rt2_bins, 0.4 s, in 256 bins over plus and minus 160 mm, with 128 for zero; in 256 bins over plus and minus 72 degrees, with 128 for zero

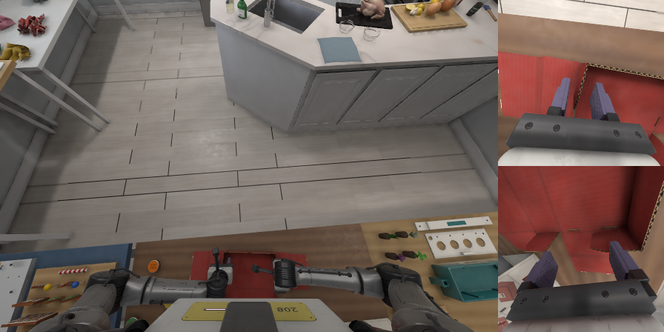R 39 -122 97, -23 1 -97, 97 -2 -23, 86. L 81 114 65, 36 -1 -93, -2 -100 0, 36. Base. Head 0 69. Camera 216 0 923, 36 0 -93, 0 -100 0

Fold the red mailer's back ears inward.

0 128 128 128 128 128 128 21 126 128 148 128 128 128 103 128 128 128 128 128
